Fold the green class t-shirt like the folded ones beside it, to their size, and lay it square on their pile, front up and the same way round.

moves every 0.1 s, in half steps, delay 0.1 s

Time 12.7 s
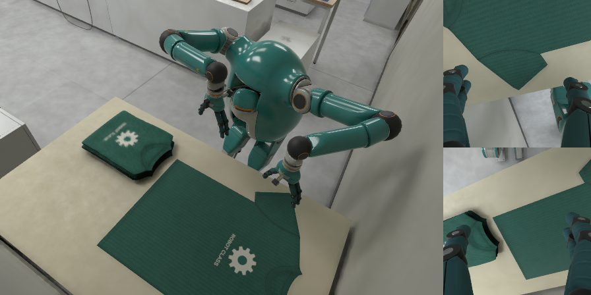C550 R511702453500600500566500425126t500425646i512574647m488574647e465653511 L575718389500600499434500576126t500575645i512426647m488426647e646652411

hold
B503500506
B510500521
B519500538
B526501551
B529501555
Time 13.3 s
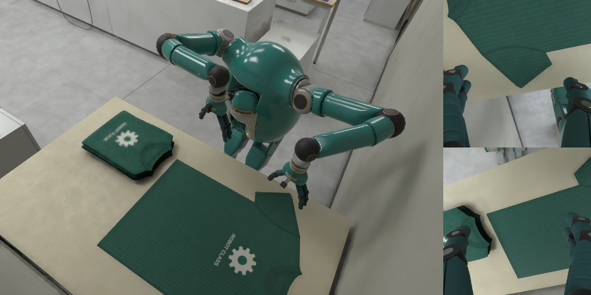C550 R513701445500600500572500430126t500425646i512574647m488574647e463653502 L581718387500600499429500570126t500575645i512426647m488426647e649652414

B527501551
B519500538
B509500520
hold
hold
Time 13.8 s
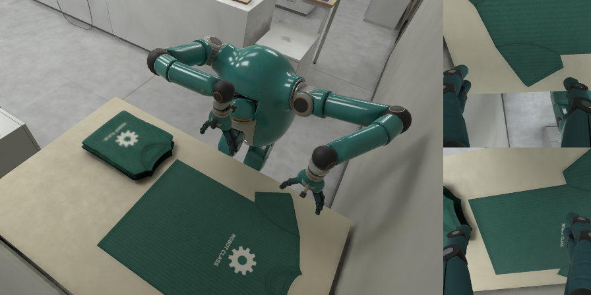C550 R516702430500600500581500441126t500425646i512574647m488574647e460653477 L593718382500600499420500559126t500575645i512426647m488426647e657652419

hold
hold
hold
hold
hold
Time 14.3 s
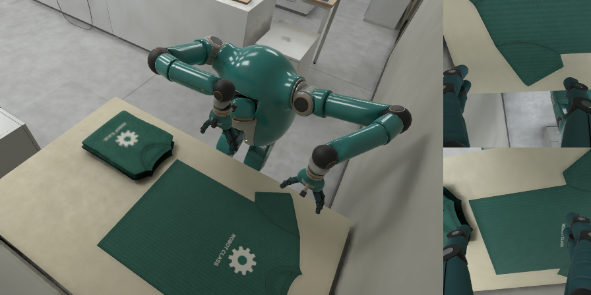C550 R516702430500600500580500441126t500425646i512574647m488574647e460653478 L593718382500600499420500560126t500575645i512426647m488426647e657652419

R494502501500496500500t500506500i500494500m500494500 L500500498500496500500t500494500i500506500m500506500
R488504500500492500500t500512500i500488500m500488500 L501502494500492500500t500488500i500512500m500512500
R480508500500486500500t500511500i500489500m500489500 L500504488500486500500t500488500i500512500m500512500
R473510501500480500500t500509499i500490499m500490499 L501504484500480500500t500490500i500511500m500511500
R465514501500476500500t500507500i500489500m500489500 L501508482500476500500t500493500i500511500m500511500
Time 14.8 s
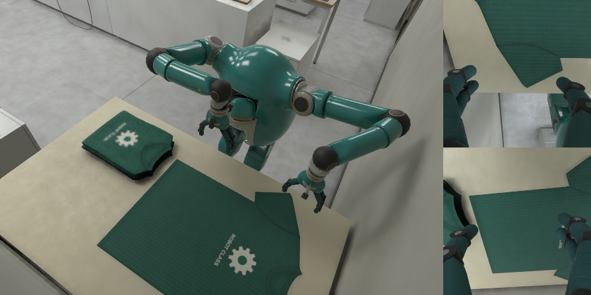C550 R512703430501600500586500449106t500438646i512561647m488561647e457655479 L593719380500600500414500551105t500562646i512439647m488439647e658658417

R459518502500470500500t500506500i500489500m500489500 L502510478500472500500t500495500i500511500m500511500
R457522502500468500500t500506500i500488500m500488500 L502512478500468500500t500495500i500511500m500511500
R459522502500470500500t500507500i500489500m500489500 L502514478500468498500t500494500i500511500m500511500
R459526502500470500500t500507500i500489500m500489500 L502516480500470500500t500492500i500511500m500511500
R461528501500470500500t500508500i500488500m500488500 L502520480500470500500t500492500i500511500m500511500
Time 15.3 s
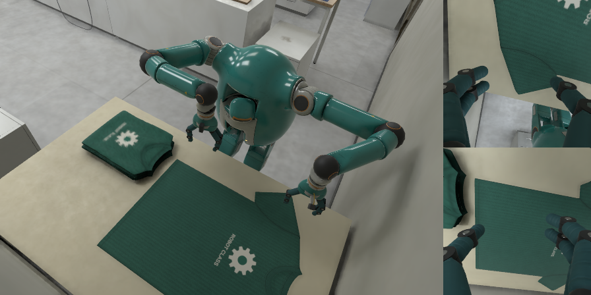C550 R501709431501600500597499476079t500448646i512544647m488544647e449660484 L593722374500600500403500525080t500553646i512456647m488456647e657666413

R463528501500468502500t500508500i500488500m500488500 L504520480498468500500t500491500i500512500m500512500
R461530501502468502500t500509500i500495500m500495500 L502520480498468500500t500491500i500506500m500506500
R463530501502470500500t500509500i500495500m500495500 L501522482500470500500t500491500i500505500m500505500
R465534501500470500500t500509500i500496500m500496500 L501524482500470500500t500491500i500504500m500504500
R467534502500470500500t500500499i500498500m500498500e482516519 L501524482500470500500t500497500i500501500m500501500
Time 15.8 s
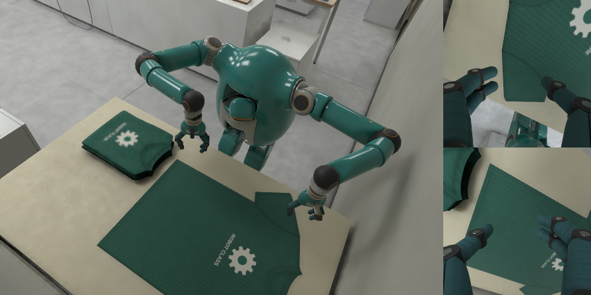C550 R491718431500600500600500505055t500460646i512533647m488533647e444667488 L594728369500600500400500495056t500540646i512467647m488467647e656672411

R467534502500470500500t500509498i500491498m500491498e482514519 L501526482500470500500t500492498i500509498m500509498
R467536502500468500500t500504500i500499500m500499500 L503528484500468500500t500496500i500502500m500502500
R469540502500468500500t500505500 L501528484500468500500t500495500
R469536502498470500500t500505500i500499500m500499500 L501528484500470500500t500489498i500506499m500506499
R469538502500470500500t500502500i500502500m500502500 L501530484500470500500t500498500i500498500m500498500
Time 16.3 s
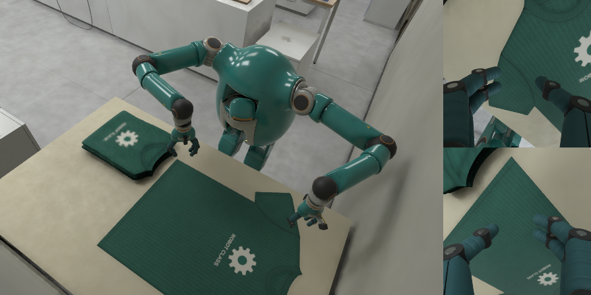C550 R483727432500600500595499532047t500466645i512530647m488530647e440671492 L595735365500600500405500469046t500533646i512470647m488470647e655677409

R471542502500468502500i500501500m500501500 L503530484500468500500t500501500i500498500m500498500
R471542501500470502500 L503530486498470500500
R471542502500470500500 L501532486498470500500
R473542503500468500500 L501532486500468500500
R475542501498468500500 L500532488500468500500
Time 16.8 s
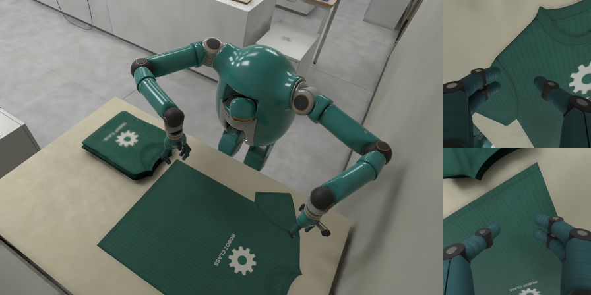C550 R475738432500600500582500558045t500468645i512531647m488531647e437677496 L595743361500600500418500442045t500532645i512470646m488470646e653682408

R475544501500470500500 L500532488500470500500
R475546501500474500500 L502536488500474500500
R477550502500478500500 L502538488500476500500
R477554502500478500500e496520509 L502542490500478500500
R479556502500478502500e498520508 L500546490500480500500
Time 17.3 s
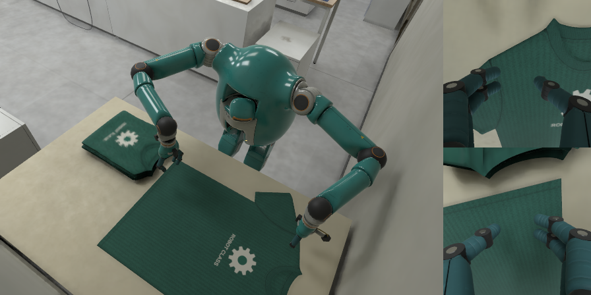C550 R468753433500600501562499578045t500468645i512531647m488531647e436685499 L595754357500600500438500422045t500532645i512469647m488469647e651690407

R482550500498482502500e499522506 L500542492500482500500
R487544502500484500500e499520506 L500536492498484500500
R491532502500488500500 L501526494498488500500
R494520501500494500500 L501516496500492500500
R496510499500498500500
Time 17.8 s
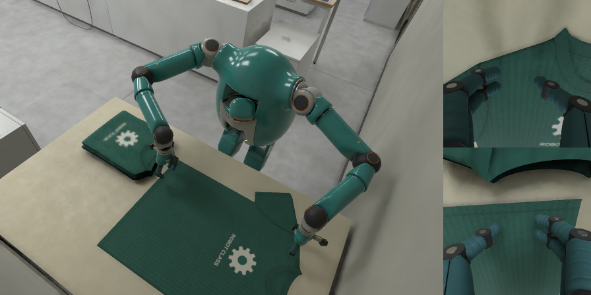C550 R465763433500600500552500586045t500468645i512531647m488531647e436690501 L596763355500600500449500414045t500532645i512469647m488469646e649695406

R500504500 L500502500
hold
hold
R500504500 L500504502
R500508500 L500510502
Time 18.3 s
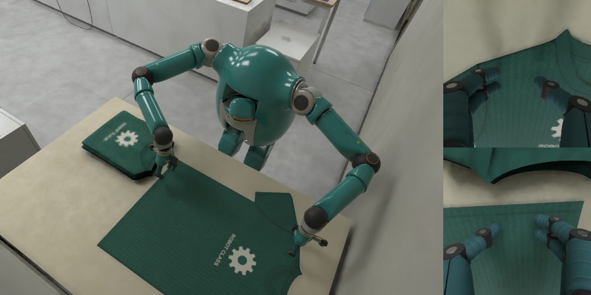C550 R465764433500600500551500586045t500468645i512531647m488531647e436690501 L596764355500600500449500414045t500532645i512469647m488469647e649695406

R500516500 L500516502
R500520500 L498520502
R500518502 L498518500
R500510502 L500512500
R500504500
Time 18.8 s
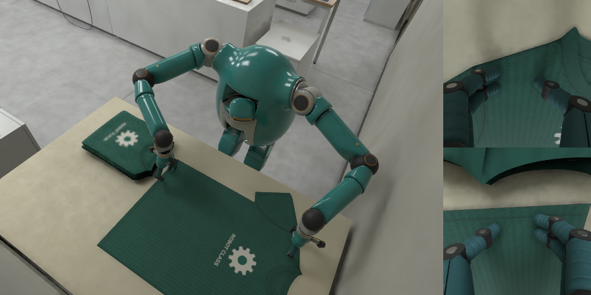C550 R465768434500600500551500586045t500468645i512531647m488531647e436692501 L595768355500600500449500414045t500532645i512469647m488469647e649697406

hold
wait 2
R500502500 L500502500
R500504500 L500504500
R500506500 L500506500
R500506500 L500506500
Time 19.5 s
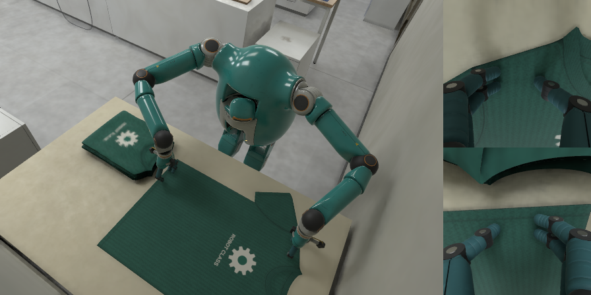C550 R465768434500600500551500586045t500468645i512531647m488531647e436693500 L595769356500600500449500414045t500532645i512469647m488469646e649698407

R500508500 L500508500
R500508500 L500508500
R500508500 L500508500
R500506498
R500506500
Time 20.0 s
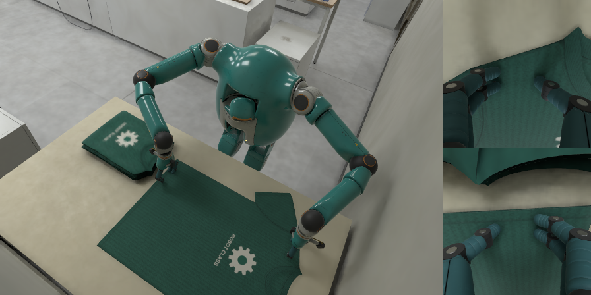C550 R465770434500600500551500586045t500468645i512531646m488531646e437694500 L595769356500600500449500414046t500532645i512469646m488469646e649698406

R500508500
Ri500501500m500501500
R500506500
Li500499501m500499501
Rt500500501i500501501m500501501
hold
Lt500501501
hold
R500506500t500506500i500496501m500496501 Lt500495500i500505500m500505500
Ri500495500m500495500 L500506500
Rt500506500 Lt500494500i500505500m500505500
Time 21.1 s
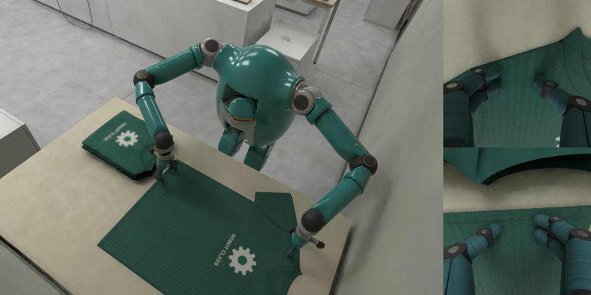C550 R465770434500600500551500586042t500470646i512530647m488530647e437694500 L595769356500600500449500414043t500531646i512470647m488470647e648698406

R498504498t500506500i500494500m500495500 Lt500495500i500505500m500505500
Rt500506499m500495500 Lt500495500i500505500m500505500
Rt500506499i500495500m500495500 Lt500494500i500505500m500505500
R500506500t500506500i500495500m500495500 Li500505500m500505500
Rt500505500i500495500m500495500 Lt500494500i500505500m500505500
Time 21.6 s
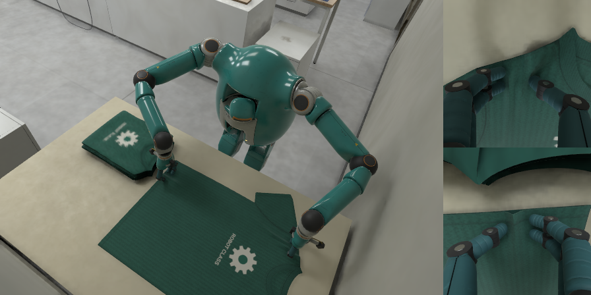C550 R465770434500600500551500586026t500479645i512523646m488523646e437694500 L595769355500600500449499414029t500523646i512478647m488477646e649698406

Rt500505500i500495500 Lt500494500i500505500m500505500
Rt500505500i500495500m500496500 Lt500494500i500505500m500505500
Rt500505500i500495500m500496500 L502508502t500494500i500505500m500505500
Rt500505500m500496500 Lt500494500i500505500m500505500
R500508500t500505500i500496500m500496500 Lt500494500i500505500m500505500
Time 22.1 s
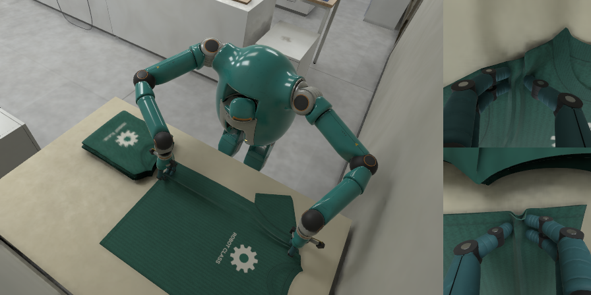C550 R465770434500600500551500586015t500486646i512517646m488518646e437694500 L595769355499600499449499414016t500517646i512484647m488483646e649698407

Rt500505500i500496501m500496501 Lt500494499i500505500m500505500
Rt500505500i500496501m500496501 Lt500494499i500505500m500505500
Rt500506499i500496500m500496500 Lt500494500i500505500m500505500
Rt500506500i500494500m500495500 Lt500495500i500505500m500505500
R498506500t500506500m500495500 L500508500t500499500i500505500m500505500
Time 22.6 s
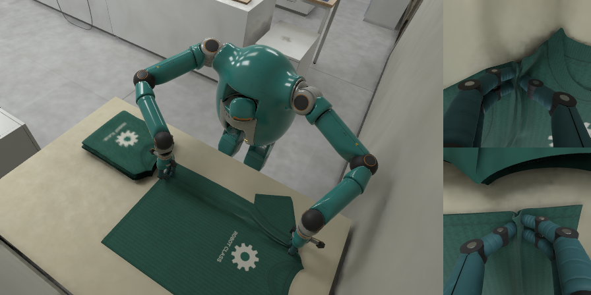C550 R465770434500600500551500586003t500492646i512512647m488513647e437694500 L595769355499600499449499414004t500510646i512490647m488489647e649698407

Rt500506500i500495500m500495500 Li500506500m500506500
Rt500501499i500494500m500494500 Lt500500499i500506499m500507499
Ri500498499m500493499 Li500507499m500501499
Rm500493499 L500508500i500507499
Rm500493499 Lt500486494i500510495m500511495
R498506500t500509496i500493497m500494497 L500506498t500474487i500518490m500520491
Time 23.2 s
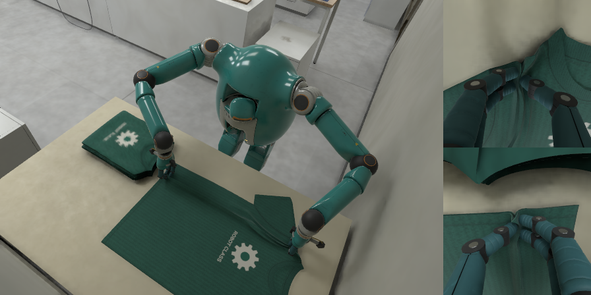C550 R465770434500600500551500586001t500492646i512510647m488508647e437694500 L595769356500600500449500414003t500513646i512495648m488491647e649698407

Rt500521489i500484493m500485492 Lt500466478i500525484m500527485
Rt500531480i500476488m500477487 L500506500m500526486
Rt500533477i500474486m500474485
R502506502500500500500t500532478 Lt500468479
Rm500475486 L500508500
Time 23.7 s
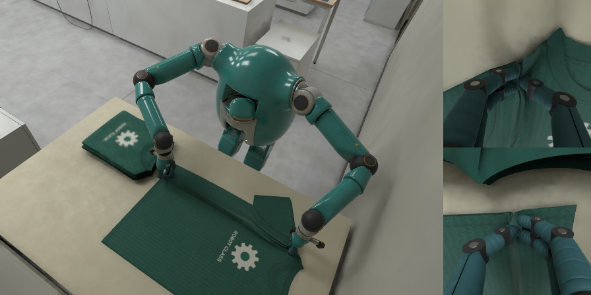C550 R465770433500600500551500586000t500494645i512507646m488507646e436694500 L595769355500600500449499414000t500511646i512494647m488493646e649698406

R500506502
R500508502
hold
hold
R500508502
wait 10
R500506502
hold
hold
hold
hold
R500502500 L500502500
R500498500 L500498500
R498488500 L500488498
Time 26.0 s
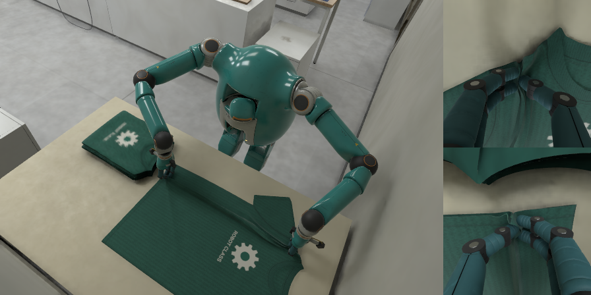C550 R465770433500600500551500586000t500494645i512507646m488507646e436694500 L595769355500600500449500414000t500511646i512494647m488494646e649698406

R498478500 L498478498
R496470497 L498470498
R497466495 L499466496
R499464496 L499464496
R498466498 L499466496
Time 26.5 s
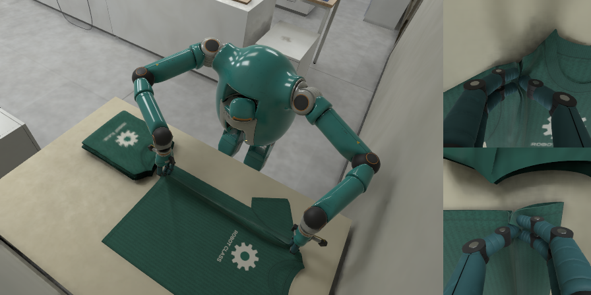C550 R464763432500600500551500586000t500494645i512507646m488507646e436691500 L595762355500600500449499414000t500511646i512494647m488494646e649695406

R498468498 L499470496
R498474498 L498476498
R498484498 L498484500
R498490498 L500488500
R500494500 L500494498500500498500
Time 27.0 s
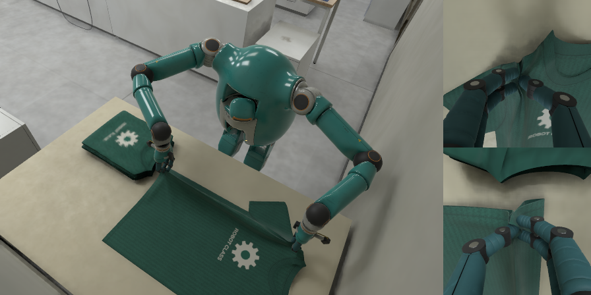C550 R464755432500600500551500586000t500494645i512507646m488507646e435686500 L594754354500600500449500414000t500511646i512494647m488494646e649691405

hold
L500502500
hold
hold
hold
R500502500
hold
R500502502
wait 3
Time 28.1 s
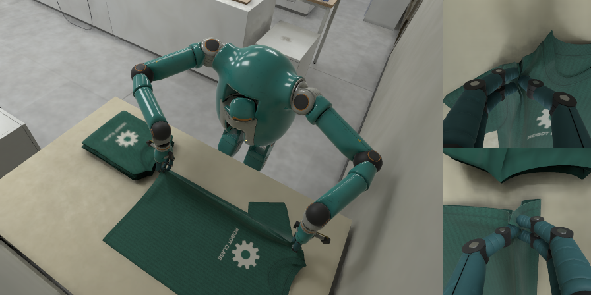C550 R464755432500600500551500586000t500494645i512507646m488507646e435686500 L594754354500600500449500414000t500511646i512494647m488494646e648691405

R500496498 L500494500
R498488498 L500488498
R497478495498500502500 L499478496498500502500
R497470495 L497470493497500504500
R495462493497500504500 L496462491495500503500
R494456491495500503500 L496458491496500501500
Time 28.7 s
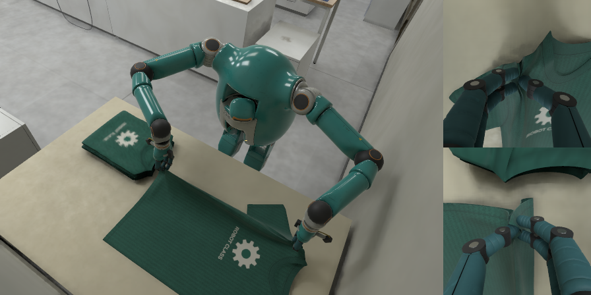C550 R463751431499600499551501586000t500494645i512507646m488507646e435684500 L594750353499600499449498414000t500511646i512494647m488494646e649689405

R494454489495500503500 L496454491496500501500
R494454489496500501500 L494452489495500503500
R492454488496500501500e500470500 L492454488495500503500
R492454488495500503500 L492454486495500503500
R492454486495500503500 L494454487495500503500
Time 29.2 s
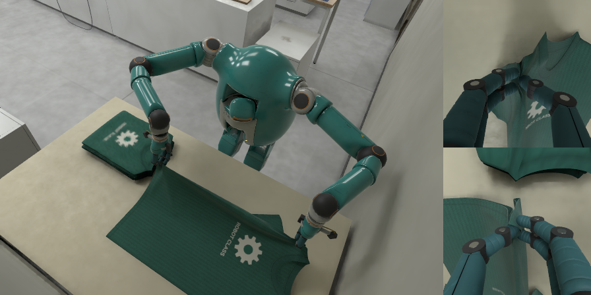C550 R461738428497600494551506586000t500494645i512507646m488507646e435677500 L592737350497600494449493414000t500511646i512494647m488494646e649684404

R492454486495500503500 L492454486495500503500
R491454486495500503500 L492456486495500503500
R491456486495500503500 L491456484495500503500
R491454484 L491454484495500503500
R491454484496500501500 L491456484496500501500
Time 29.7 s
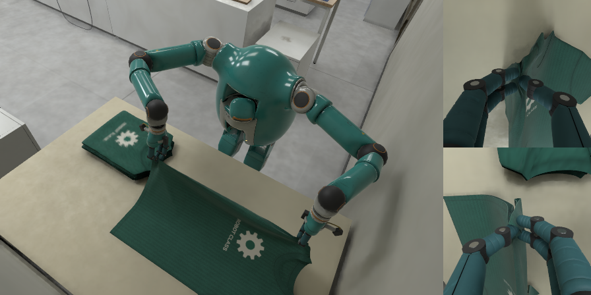C550 R458725423494599490551512585000t500494645i512507646m488507646e436670499 L590724346493599490449488415000t500511646i512494647m488494646e646680403

R491456482495500503500 L491456482496500501500
R489456484495500503500 L489456482495500503500
R489456482495500503500 L489456482495500503500
R489458482495500503500 L487458481495500503500
R491462482 L489464482496500501500
